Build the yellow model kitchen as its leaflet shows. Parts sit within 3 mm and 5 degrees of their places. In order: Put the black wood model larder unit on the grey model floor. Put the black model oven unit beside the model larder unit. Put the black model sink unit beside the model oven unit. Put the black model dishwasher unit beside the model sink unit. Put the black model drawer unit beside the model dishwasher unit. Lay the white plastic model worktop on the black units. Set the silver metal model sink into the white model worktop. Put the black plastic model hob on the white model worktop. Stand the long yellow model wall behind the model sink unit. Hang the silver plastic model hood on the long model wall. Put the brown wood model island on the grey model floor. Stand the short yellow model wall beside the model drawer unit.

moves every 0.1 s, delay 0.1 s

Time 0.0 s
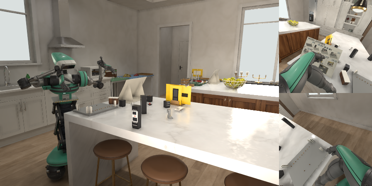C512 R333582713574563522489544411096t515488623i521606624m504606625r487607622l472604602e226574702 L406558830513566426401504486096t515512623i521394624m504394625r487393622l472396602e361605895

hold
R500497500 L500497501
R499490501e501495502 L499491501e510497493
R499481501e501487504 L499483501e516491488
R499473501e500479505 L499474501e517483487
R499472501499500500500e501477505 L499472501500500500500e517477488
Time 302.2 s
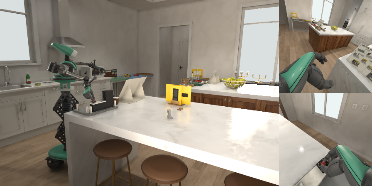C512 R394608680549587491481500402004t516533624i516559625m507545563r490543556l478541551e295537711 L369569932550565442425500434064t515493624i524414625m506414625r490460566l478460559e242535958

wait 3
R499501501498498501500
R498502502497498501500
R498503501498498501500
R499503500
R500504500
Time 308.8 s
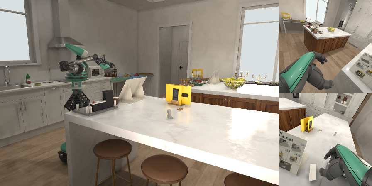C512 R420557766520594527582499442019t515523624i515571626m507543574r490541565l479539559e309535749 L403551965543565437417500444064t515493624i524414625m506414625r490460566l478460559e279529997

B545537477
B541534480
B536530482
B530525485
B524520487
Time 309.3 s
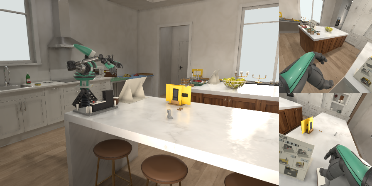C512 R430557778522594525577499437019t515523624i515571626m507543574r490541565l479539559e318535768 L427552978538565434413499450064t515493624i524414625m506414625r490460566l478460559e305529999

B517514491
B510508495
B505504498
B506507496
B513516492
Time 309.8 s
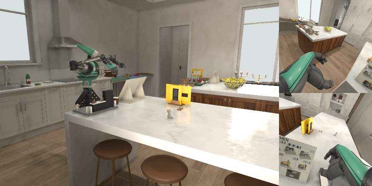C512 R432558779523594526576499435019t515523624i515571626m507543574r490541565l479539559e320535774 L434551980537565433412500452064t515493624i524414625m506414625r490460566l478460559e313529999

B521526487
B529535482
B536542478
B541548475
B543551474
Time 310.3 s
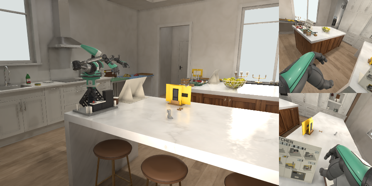C512 R439557795524594523571499429019t515523624i515571626m507543574r490541565l479539559e326535794 L456551995532565431409500458064t515493624i524414625m506414625r490460566l478460559e335529999

B545552472
B545553472
B545552472
B542549474
B538544477
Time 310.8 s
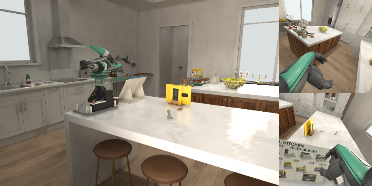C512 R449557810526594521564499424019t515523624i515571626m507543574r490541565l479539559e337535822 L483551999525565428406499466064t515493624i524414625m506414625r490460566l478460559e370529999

B532538480
L497498496501500500500 B525531484
B518522488
B510512494
B505506497
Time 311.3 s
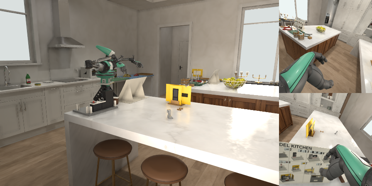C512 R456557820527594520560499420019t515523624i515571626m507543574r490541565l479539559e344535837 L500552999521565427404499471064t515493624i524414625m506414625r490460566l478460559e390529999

B506509496
B512518491
B519529485
B526539480
B532547477
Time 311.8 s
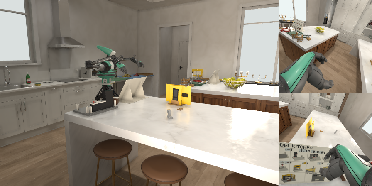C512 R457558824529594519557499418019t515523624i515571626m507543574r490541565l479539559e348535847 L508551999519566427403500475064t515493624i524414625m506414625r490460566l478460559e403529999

B536552474
B537555472
B538557470
B538556471
B537554472
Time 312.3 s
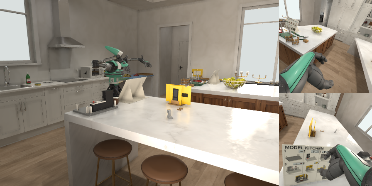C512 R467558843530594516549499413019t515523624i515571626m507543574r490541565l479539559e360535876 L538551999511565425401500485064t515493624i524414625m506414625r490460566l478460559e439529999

B534550475
B530544478
B524535482
B517525486
B510515492
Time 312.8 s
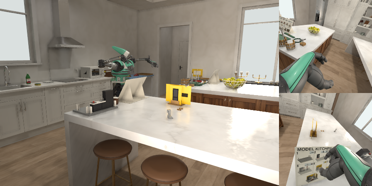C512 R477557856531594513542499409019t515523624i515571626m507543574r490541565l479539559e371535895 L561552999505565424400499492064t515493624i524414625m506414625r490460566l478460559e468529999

B505507496
B506504497
B512508494
B521514491
B529520488
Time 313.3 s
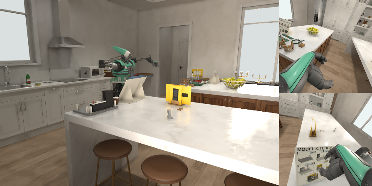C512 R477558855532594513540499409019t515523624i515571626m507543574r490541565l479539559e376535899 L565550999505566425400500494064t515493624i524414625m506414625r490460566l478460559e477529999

B535524485
B540527482
B544529480
B546530480
B546530479
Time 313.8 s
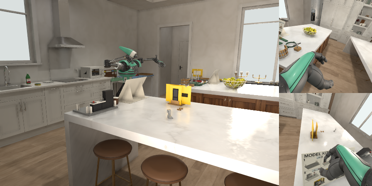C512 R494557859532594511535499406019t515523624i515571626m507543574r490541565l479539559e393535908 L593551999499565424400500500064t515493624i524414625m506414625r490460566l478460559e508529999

L501500500 B544530480
B542528481
B539526483
B534522485
B527518488
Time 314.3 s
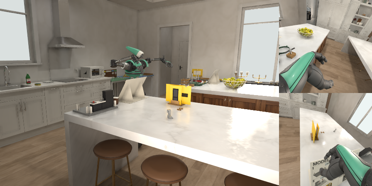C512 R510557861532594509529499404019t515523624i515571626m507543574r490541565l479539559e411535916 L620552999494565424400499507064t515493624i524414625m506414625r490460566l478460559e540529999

B519513491
B511508494
B505503498
B505500499
B510500497
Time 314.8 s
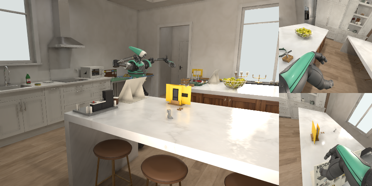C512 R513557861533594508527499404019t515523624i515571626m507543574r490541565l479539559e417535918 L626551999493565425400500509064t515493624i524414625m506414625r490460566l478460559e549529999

B516501494
B523501493
B529501491
B534501490
B538501488
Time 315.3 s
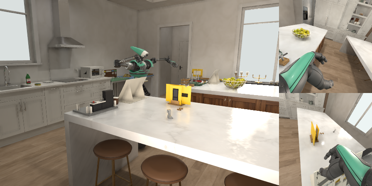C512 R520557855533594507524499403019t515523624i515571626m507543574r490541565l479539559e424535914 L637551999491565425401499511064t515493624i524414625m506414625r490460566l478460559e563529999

B541501487
B544501485
B546501485
B549501485
B549501485
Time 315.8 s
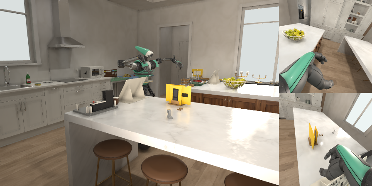C512 R532557841534594506519499402019t515523624i515571626m507543574r490541565l479539559e439535907 L659551997487565425401500517064t515493624i524414625m506414625r490460566l478460559e588529999

B549501484
B547501485
B546501485
B543501486
B540501487
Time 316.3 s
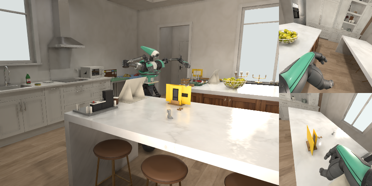C512 R543558829534594504514499401019t515523624i515571626m507543574r490541565l479539559e454535898 L676551978483565426402499522064t515493624i524414625m506414625r490460566l478460559e614529999

B535501489
B530501491
B525501492
B520501494
B513501496
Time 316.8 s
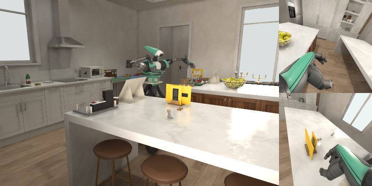C512 R550558820534594503511499401019t515523624i515571626m507543574r490541565l479539559e464535893 L689551965481565427403499525064t515493624i524414625m506414625r490460566l478460559e629529999

B507500498
B504500499
B506500498
B510501497
B517501495
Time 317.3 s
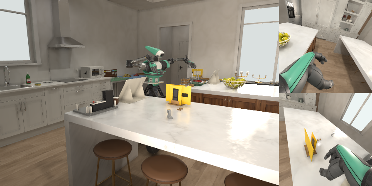C512 R550557819534594502510499400019t515523624i515571626m507543574r490541565l479539559e466535891 L690551963481565427403500526064t515493624i524414625m506414625r490460566l478460559e633529999

B523502493
B529502492
B533503491
B538503490
B541503488
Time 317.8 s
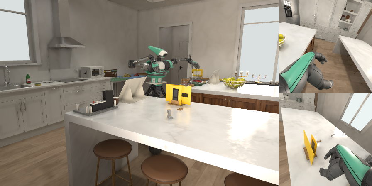C512 R559557810534594502507499400019t515523624i515571626m507543574r490541565l479539559e476535885 L703551950478565427404500528064t515493624i524414625m506414625r490460566l478460559e648529999

B544503487
B546503486
B548503486
B549503486
B550503486
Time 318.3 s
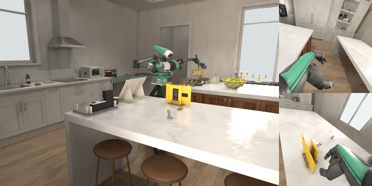C512 R571558795534594500502499400019t515523624i515571626m507543574r490541565l479539559e491535876 L722551927474565429406499533064t515493624i524414625m506414625r490460566l478460559e671529999

B550503486
B548503486
B546504487
B543503488
B540503489
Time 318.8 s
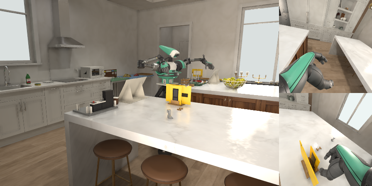C512 R581558781534594499497499400019t515523624i515571626m507543574r490541565l479539559e505535865 L738551907471565430407499537064t515493624i524414625m506414625r490460566l478460559e694529999

B536502489
B532503491
B527502492
B522502494
B516501495
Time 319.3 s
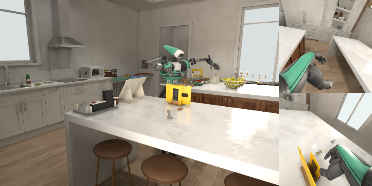C512 R589558771534594497494499400019t515523624i515571626m507543574r490541565l479539559e515535857 L749552891469565431409499540064t515493624i524414625m506414625r490460566l478460559e709529999

B510501497
hold
hold
hold
Rt500499501i500502500m499500501
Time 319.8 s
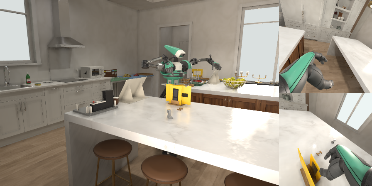C512 R589557771534594497494499400019t515523624i515571626m507543574r490541565l479539559e516535856 L749551890469565431409500541064t515493624i524414625m506414625r490460566l478460559e711529999

Rt500492502i500510502m499501512r499500504l500499501
Rt500480502i502519502m498510532r499501525l502497513
Rt500471499i502528498m498538546r497526551l499509538
Rt500473497i502524496m498559536r495558550l494540547
Ri504515497m500551517r499559528l491566527
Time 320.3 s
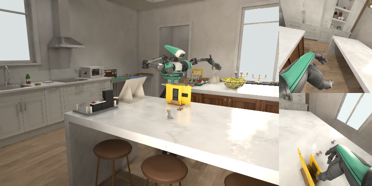C512 R589558770534594497494499400079t515495625i517600625m504578623r487565618l477549599e516535856 L750551890469565431409499541064t515493624i524414625m506414625r490460566l478460559e711529999

Ri504506499m500525502r500540504
Rm500509500r501517498l499527493
Rl501508496
hold
R501500500500498500500t500510501i500495501m500493499r500494500l500495503
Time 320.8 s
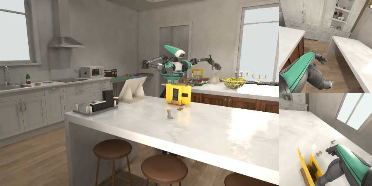C512 R589558770534594497494499400096t515488623i521606624m504606626r487606622l472604603e516535856 L750551890469565431409499541064t515493624i524414625m506414625r490460566l478460559e711529999

R502502500500493501500t500516501i500489501m500488499r500488500l500491504
R503503500500488502500t500515501i500488501m500489500l500491504
R504504500500484502500t500513500i500488500m500488500r500490499l500493503
R504505500500482502500t500513500i500489500m500488500r500489500l500492503
R504505499499481502500t500514500i500489500m500488500r500488500l500488502
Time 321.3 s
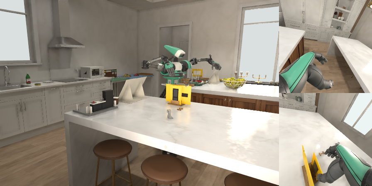C512 R590559771531595504515499401064t515509624i521588626m504588625r487590622l472591608e517537855 L750551890469565431409500541064t515493624i524414625m506414625r490460566l478460559e711529999

R505505500499481503500t500512500i500489500m500488500r500488500l501486501
R505505500499481503500t500510500i500489500m500488500r500488500l500489500
R505506500499481502500t500509500i500488500m500488500r500488500l500490500
R505506500499481502500t500508500i500487500m500488500r500488500l500490500
R505505500499481502500t500509500i500488500m500489500r500488500l500489500
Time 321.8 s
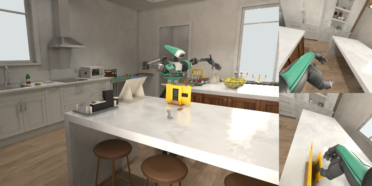C512 R593562771523596513551499414026t515527624i521567626m504567625r487568622l472570610e518539850 L750551890469565431409500541064t515493624i524414625m506414625r490460566l478460559e711529999

R505505500499481503500t500503499i500497499m500499500r500493500l500494500
R505505500498481502500t500499500i500497500m500499500r500498500
R505506501498481502500t500499500i500499500r500499500l500499500
R505505501498481502500t500503499i500496499m500497499
R505505501498481502500t500501500i500499500m500498500
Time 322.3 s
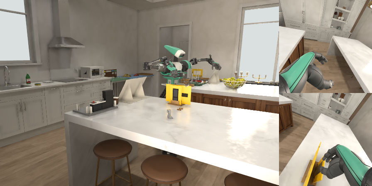C512 R595565772515597516574500433019t515529624i521562625m504564625r487563622l472565610e522541844 L750551890469565431409500541064t515493624i524414625m506414625r490460566l478460559e711529999

R505505500498481502500t500501500i500499500m500499500
R505505500498481502500t500504500i500497500
R505505500498481502500t500500501i500499500
R505505501498481501500t500503500i500499500m500498500
R505506501498481501500t500500501i500502500m500499500
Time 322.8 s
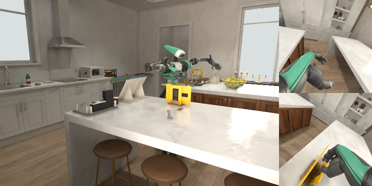C512 R597568772506598517594500465014t515532624i521560625m504562625r487563622l472565610e526543838 L750551890469565431409500541064t515493624i524414625m506414625r490460566l478460559e711529999

R505506501497481501500t500501500
R505505501497481501500
R505505501497481501500
R505505501498481500500
R505506501498481500500
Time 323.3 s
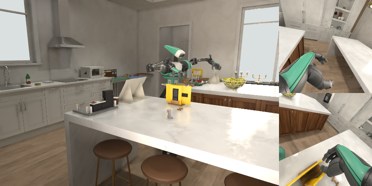C512 R599571772501599513600500498015t515532624i521562625m504562625r487563622l472565610e532546831 L750551890469565431409500541064t515493624i524414625m506414625r490460566l478460559e711529999

R504506500497481500500
R504506500497481501500
R504505501497481500500
R505505501498481500500
R505505501498481500500
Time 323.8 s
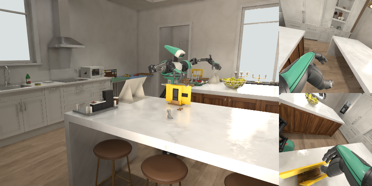C512 R601573772498600509596500528015t515532624i521562625m504562625r487563622l472565610e539548826 L750551890469565431409500541064t515493624i524414625m506414625r490460566l478460559e711529999

R505505501497481500500
R504505501497482499500
R504506501498481499500
R504506501498481499500
R505505500498481499500e513499493
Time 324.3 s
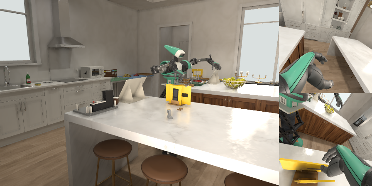C512 R603576772497600503581500559015t515532624i521562625m504562625r487563622l472565610e546550821 L750551890469565431409500541064t515493624i524414625m506414625r490460566l478460559e711529999

R505504500498482499500e513498493
R504504500498484498500e511500494
R503504501498487499500
R502503501499489499500
R501501500499493499500
